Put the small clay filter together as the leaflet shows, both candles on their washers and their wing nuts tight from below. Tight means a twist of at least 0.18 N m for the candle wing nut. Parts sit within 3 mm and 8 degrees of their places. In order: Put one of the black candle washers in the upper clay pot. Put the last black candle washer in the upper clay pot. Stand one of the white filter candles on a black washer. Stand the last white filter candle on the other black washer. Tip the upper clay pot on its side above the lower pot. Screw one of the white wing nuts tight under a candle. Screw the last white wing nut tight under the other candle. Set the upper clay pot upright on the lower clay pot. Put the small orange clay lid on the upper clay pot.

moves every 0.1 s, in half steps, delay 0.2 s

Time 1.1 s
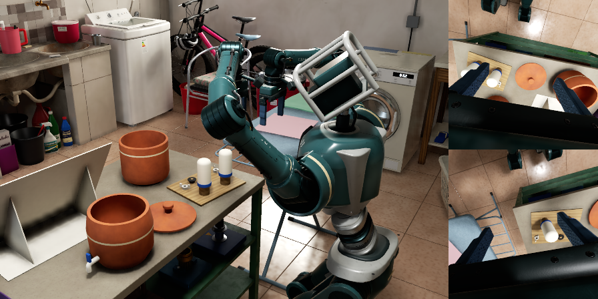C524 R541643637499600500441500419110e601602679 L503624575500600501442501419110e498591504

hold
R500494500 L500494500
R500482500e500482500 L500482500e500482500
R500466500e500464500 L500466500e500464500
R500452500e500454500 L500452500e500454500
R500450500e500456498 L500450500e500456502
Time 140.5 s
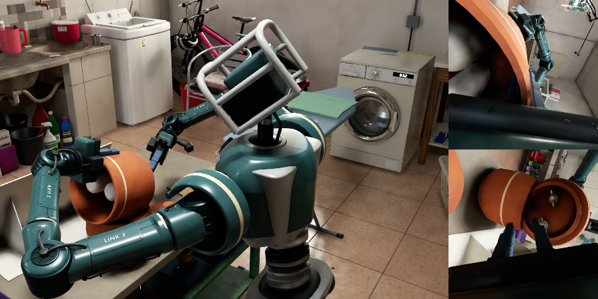C524 R440664576473536411531416456030e524615626 L424630538552525581517403519009e417637425

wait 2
L500490502497500503500
L501480506493500506500
L507478515484500512500
L514476519481500516500
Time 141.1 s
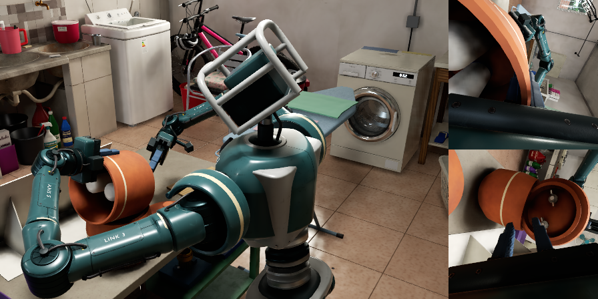C524 R440664576473537411531416456030e524615626 L425631538552529580518404523008e416635426

L519486520478502519500
L514482519475502518500
L512486518474500520500
L512492518474500520500
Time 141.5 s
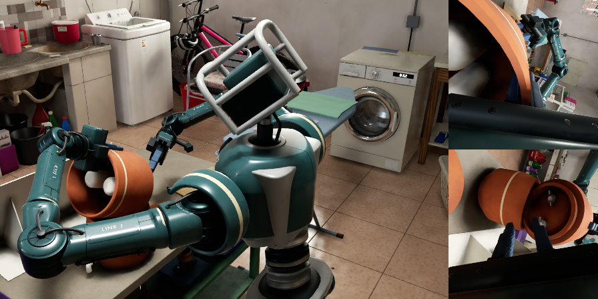C524 R440664576473537411531416456030e524615626 L427630542548549573529413540008e412627435

L514500515472500521500
L512500516470500521500
L511502514470500523500
L513504512470502523500
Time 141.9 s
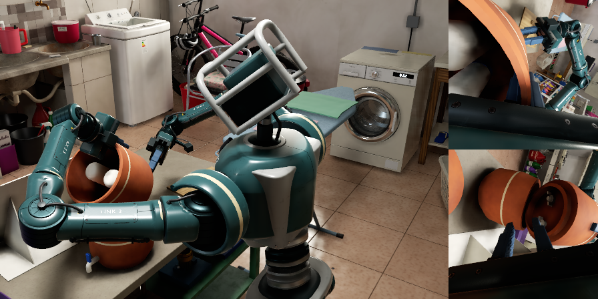C524 R440664576473537411531416456030e524615626 L429630546541567562539426555008e411620443

L510506510468502523500
L510508510468500523500
L508508508467500526500
L510508506467502526500
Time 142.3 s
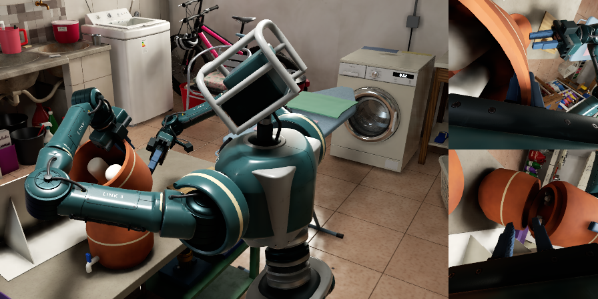C524 R440664576473537411531416456030e524615626 L432634550529586543550448570008e411610458

L507508505463502527500
L507510505463500527500
L507512505465500526500
L505512503467500526500
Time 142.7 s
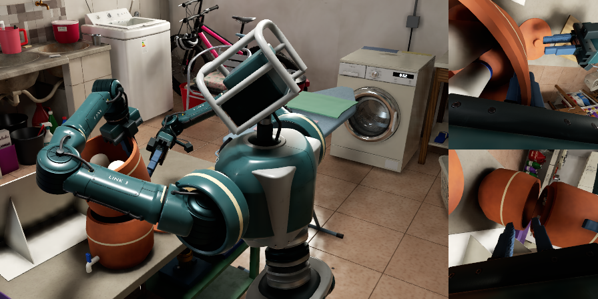C524 R440664576473537411531416456030e524615626 L433637552517595525555470577008e413604468

L504508501468502523500
L504502499475502518500
L503496497482500512500
L499492494486500511500
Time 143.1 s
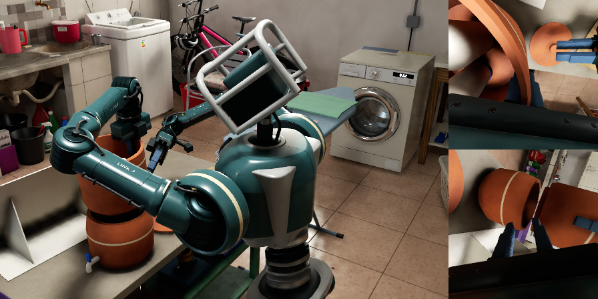C524 R440664576473536411531416456030e524615626 L435643554502600504558495581008e418599481

L499488494
hold
hold
hold
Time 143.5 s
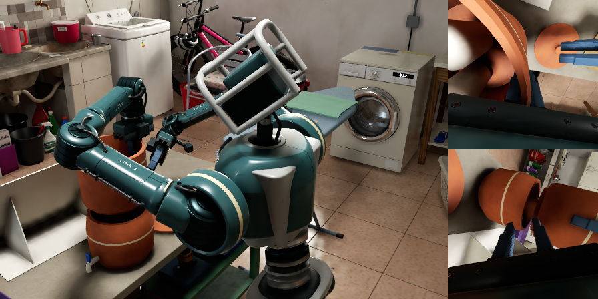C524 R440664576473537411531416456030e524615626 L435643554500600502559499581008e418599482

L501488496
L503488495
hold
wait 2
L501488496
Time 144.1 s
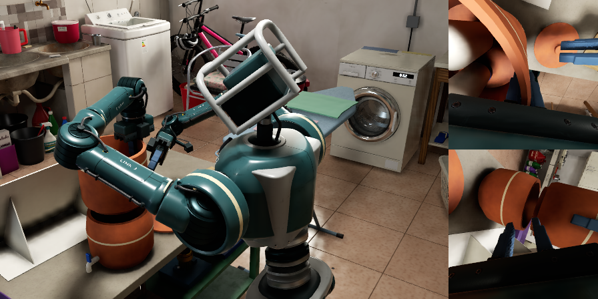C524 R440664576473537411531416456030e524615626 L435643554500600502559498581008e418599482

L503494495491498506500
L503498497
L503498497490500508500
L502498498
L501498496
L501498496
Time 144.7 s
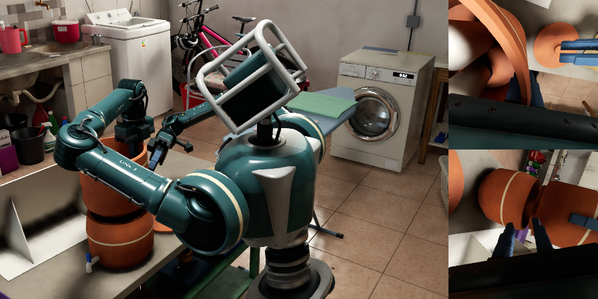C524 R440664576473537411531416456030e524615626 L436645554500600502558498581008e418600482

L499498496
L501498496
L501498496488500509500
L501498496
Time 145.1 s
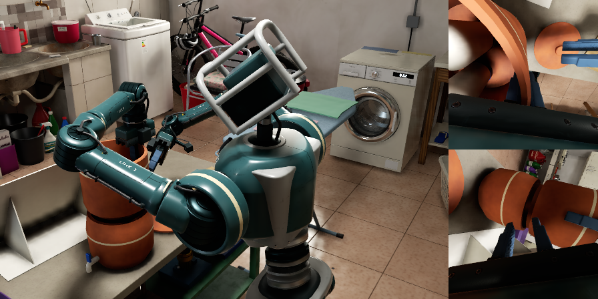C524 R440664576473537411531416456030e524615626 L436647554500600502558498581008e418601482

L499498496488500509500
L499498496e502496500
L501498496e502496500
L501496496e504494501
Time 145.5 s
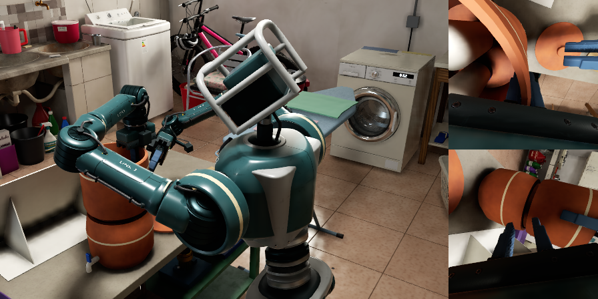C524 R440664576473536411531416456030e524615626 L436650554499600500558500582008e417602482

L502492498488500509500e507490503
Le507486503
L502486498488500509500e506486501
Le508484500
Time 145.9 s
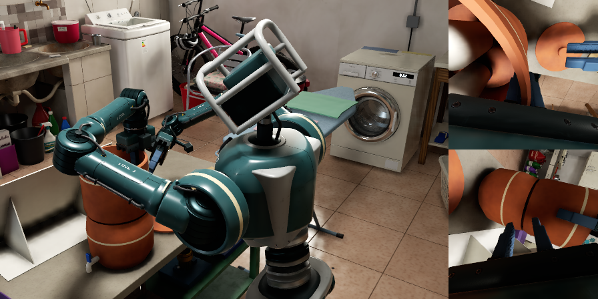C524 R440664576473536411531416456030e524615626 L436652554499600501558500582008e417603482

Le506486501
Le504488501
Le504490501
Le504490499
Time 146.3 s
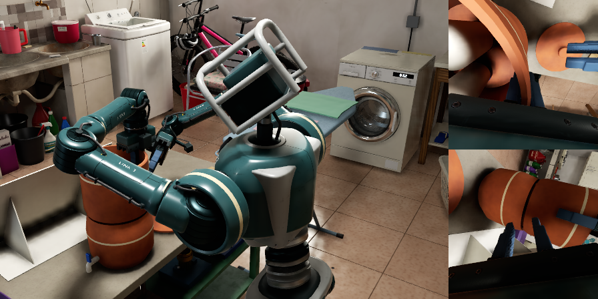C524 R440664576473536411531416456030e524615626 L436652554499600500558500582008e417602482

L500486498e504494499
L500486500491500506500e503494497
L500488500e503490495
L500492500e505488497
R504504499507498503504 L500496498e506488499
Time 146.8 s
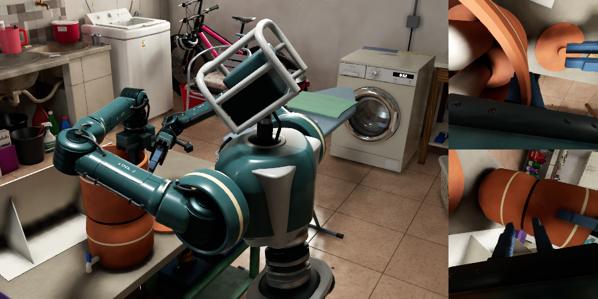C524 R440664576473537411531416456030e524615626 L436651554500600502558499582008e417603482

R507512503520494506500 L502496498e504494499
R513522503535490509509e503478495 L502496498e504492499
R518532506550484512500e505470495 L502496498e504494499
R521540510558480514508e499462488 L502506498500500500524e502490500
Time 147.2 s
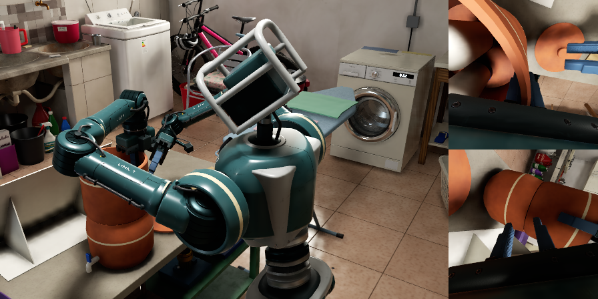C524 R441667577475547416536424446042e524612626 L435653554500600502558499582008e416604482

R519542512560476511500e493462485 L502506498
R519540512559472509508e486460481 L499496496
R518540515557470506500e480454474 L500478500495500503500
R518538517558468504500e473454469 L500454502
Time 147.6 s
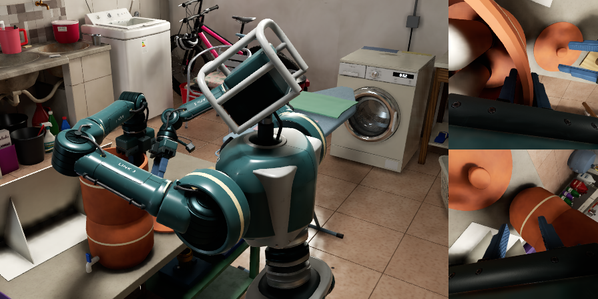C524 R444675578480574436550451429054e524606624 L436653554501600503558497582026e416603481

R519536514557466500500e471464470 L500430500
R519534514554466496500e463466463 L500416500
R520534516554464494500e458470460 L500414500
R518530515548466494503e459478462 L490418484510496498500
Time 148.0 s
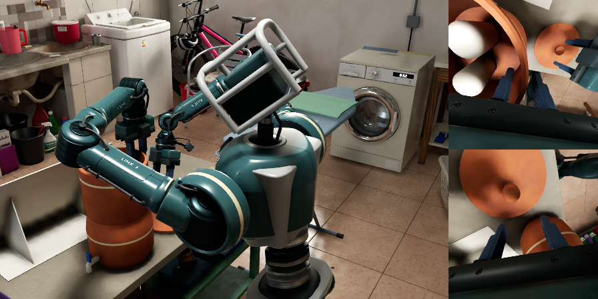C524 R449684582492596472570486430058e517596616 L436640554500600501558499582032e420597482

R513522512537474492500e464484467 L476426456525488494500
R508512507523484493500 L460436431539484489500
R502504502510494498500 L453448418544484488500
L453456416544484486500
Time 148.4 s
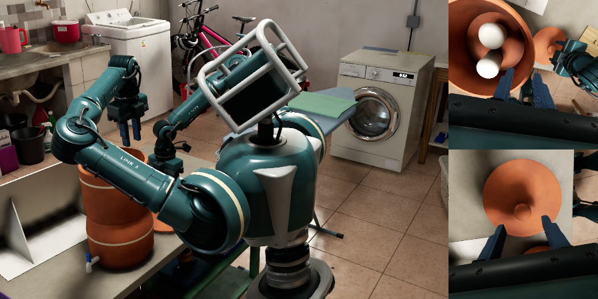C524 R451689585499600499583500444061e509592609 L431623546503598518552483584032e418593467

L452458414544484484500
R500498500 L450458413543484482500
L450458411543486480500
L451456408542488478500
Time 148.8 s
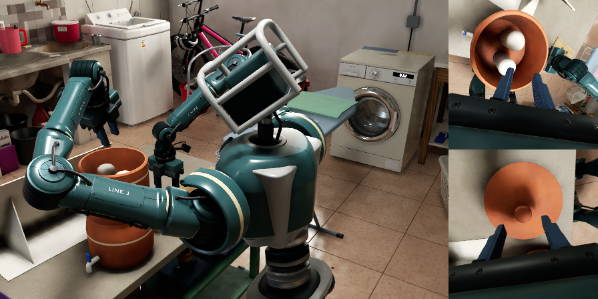C524 R452689585499600500583501444061e509592609 L422615530508588546540455580032e416601443

L452458410542488478500
L454460420539488481500
L466468438530492485500
L479480462518496490500
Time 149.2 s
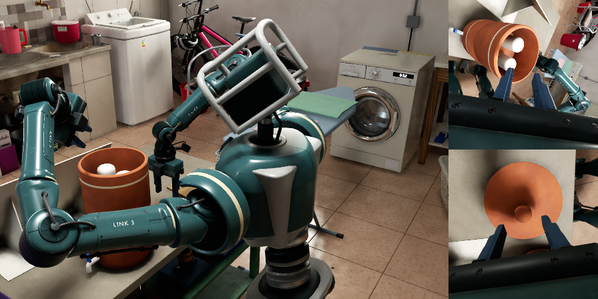C524 R452689585499600500583501444061e509592609 L411605508514565575523425562032e424617414

L490492484
hold
hold
hold
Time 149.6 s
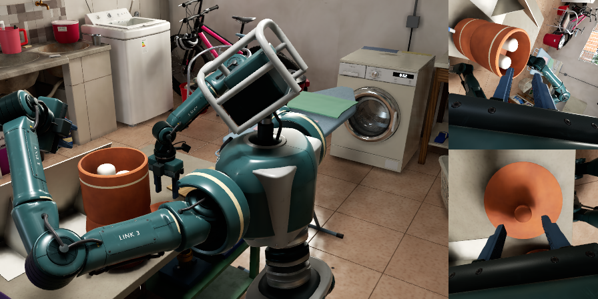C524 R452689585499600500583501444061e509592609 L408603503515558580518419556032e427619410

hold
hold
L498502502
hold
L498500502
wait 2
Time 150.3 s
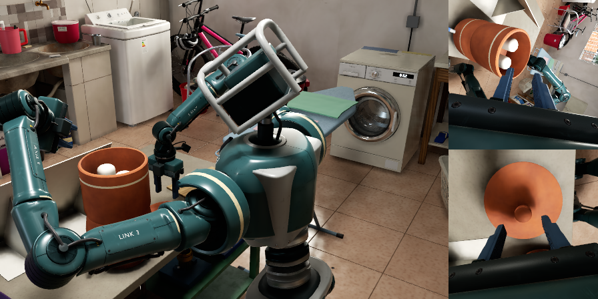C524 R452689585499600500583501444061e509592609 L408603503515558580519419556032e427619410

R500514500500500498500e495516507
R502530502e493532516
R503550503e490544519
R500558502e488552519
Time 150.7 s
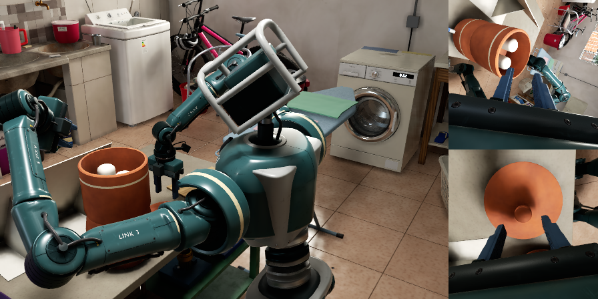C524 R452690585500600500583500444061e509593610 L408603503515558580519419556032e427619410

R500550500e488544513
R500530500e491524506 Le504496499
R500514500
hold
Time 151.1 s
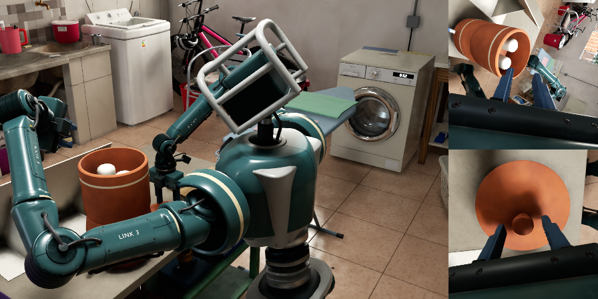C524 R452701585500600500583500444061e506604613 L408603503515558580519419556032e427619410

hold
R500500500500500500465
hold
hold
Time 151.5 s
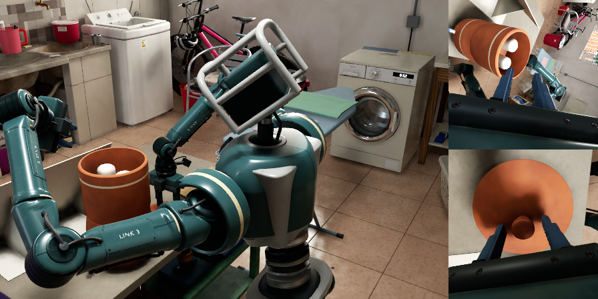C524 R452702585500600500583500444061e506604613 L408603503515558580519419556032e427619410

hold
hold
hold
hold
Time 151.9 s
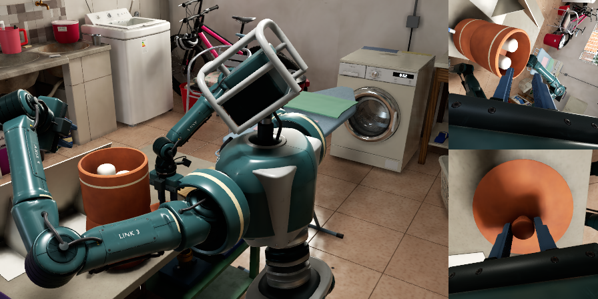C524 R452702585500600500583500444036e506604613 L408603503515558580519419556032e427619410

hold
R500484500
R500466500
R498432500
R498402500
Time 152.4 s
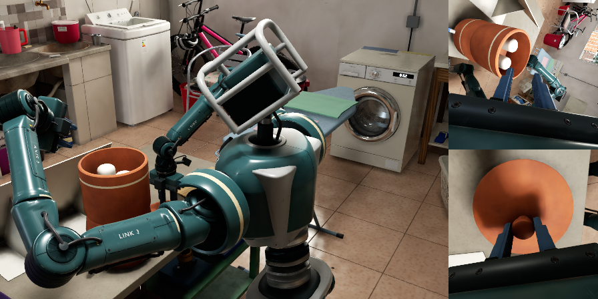C524 R452700585500600500583500444035e507602613 L408603503515558580518419556032e427619410

R498386498
R500386498
R500384500
R498382500
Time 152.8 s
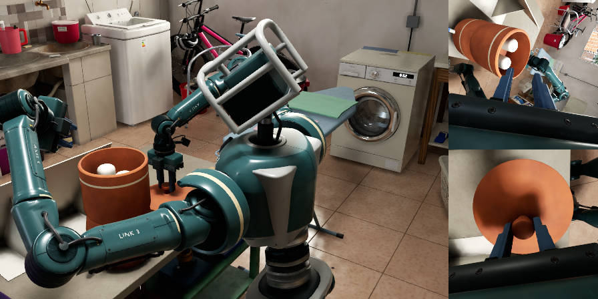C524 R452678585500600500583500444035e514593613 L408603503515558580519419556032e427619410

R498384498
R498384498
R498384500
R498384498
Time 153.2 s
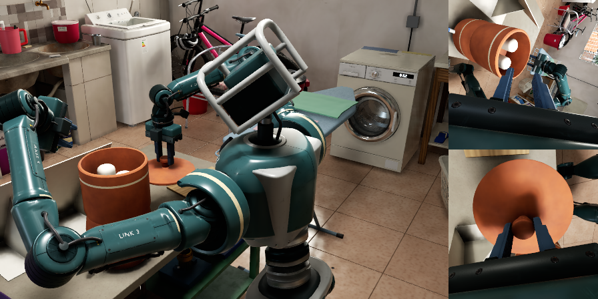C524 R452653585501600500583499444035e521585611 L408603503515558580518419556032e427619410

R495384495e510462469
R491386488
R481396469
R470410449
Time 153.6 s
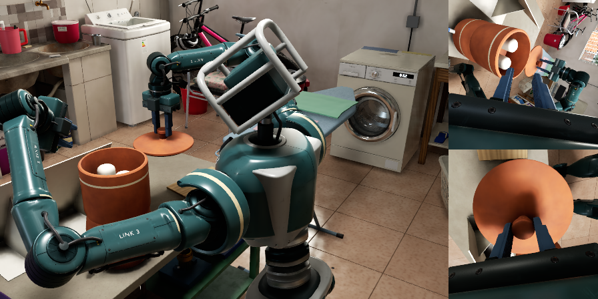C524 R451629584501600500583499444035e523577605 L408603503515558580518419556032e427619410

R457432427
R448458413502500502500
R444480404
R444492402
